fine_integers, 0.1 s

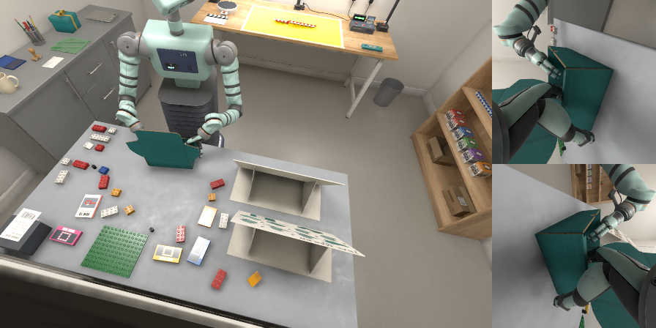R 510 -94 841, 61 -1 -79, 1 100 0, 60, tips 13 3 104, 18 75 105, 4 76 105. L 510 116 841, 61 -1 -79, 0 100 0, 60, tips 13 -3 105, 17 -76 105, 4 -76 105. Base. Camera 1166 348 1741, -57 3 -82, -5 100 7
50960,-9389,84071,51,24819,-54,5981,1258,288,10437,1790,7508,10527,373,7551,10484,51016,11568,84109,48,24887,-62,6032,1274,-277,10457,1747,-7574,10534,382,-7565,10507,0,0,0

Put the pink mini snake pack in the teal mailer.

50823,-9389,86938,59,27058,-29,5939,1215,312,10430,1784,7506,10492,376,7573,10486,50791,11586,86783,47,27040,-61,5984,1280,-288,10460,1741,-7568,10537,386,-7587,10509,-4,5,3
